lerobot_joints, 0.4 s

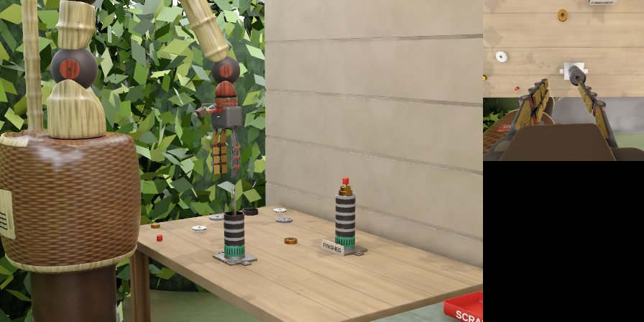R joints 32 6 40 110 0 24 -32, 392 -221 253, 0 0 -100, 2 -100 0, 67. Torso joints 450. Base. Camera -653 -1913 581, 54 83 -15, 84 -54 -1
{"j1.pos": 31.5, "j2.pos": 5.7, "j3.pos": 40.0, "j4.pos": 109.9, "j5.pos": -0.2, "j6.pos": 24.2, "j7.pos": -32.2, "grip.pos": 51, "t1.pos": 450.2, "forward.pos": 0.0, "left.pos": 0.0, "turn_left.pos": 0.0}

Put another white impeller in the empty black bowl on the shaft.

{"j1.pos": 19.0, "j2.pos": 7.1, "j3.pos": 42.9, "j4.pos": 110.9, "j5.pos": 0.6, "j6.pos": 19.0, "j7.pos": -20.4, "grip.pos": 48, "t1.pos": 450.1, "forward.pos": 0.0, "left.pos": 0.0, "turn_left.pos": 0.0}
